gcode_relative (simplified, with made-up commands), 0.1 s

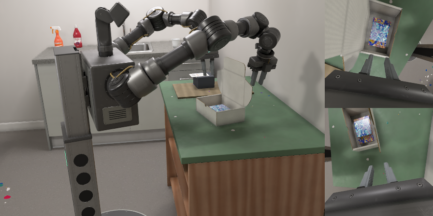R 657 -224 226, -1 31 -95, 100 1 -1, 30. L 583 93 202, -1 -25 -97, -100 0 1, 32. Base. Camera -176 -1429 652, 29 89 -35, 94 -33 -4

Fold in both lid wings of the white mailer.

T1 G91 G1 X3.5 Y5.0 Z0.6
T2 G91 G1 X12.3 Y15.0 Z7.2 A-0.4 B0.0 C0.0 S32.5
